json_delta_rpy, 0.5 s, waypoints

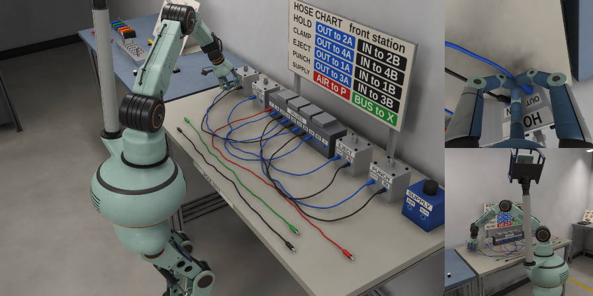R 522 376 40, 38 -3 -92, 85 40 34, 4, tips 0 -11 132, 13 -5 131, -4 -4 133. Base. Camera -401 -1325 1004, 37 74 -56, 87 -48 -7

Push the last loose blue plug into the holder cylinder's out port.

{"arm": {"position": {"x": 18.3, "y": -1.6, "z": -3.3}, "rotation": {"roll": 0.0, "pitch": 0.7, "yaw": 0.7}, "grip": 0.19, "thumb": {"thumb_x": 0.0, "thumb_y": 25.2, "thumb_z": -20.0}, "index": {"index_x": -32.3, "index_y": -6.6, "index_z": -30.6}, "middle": {"middle_x": 28.9, "middle_y": -10.6, "middle_z": -34.5}}}
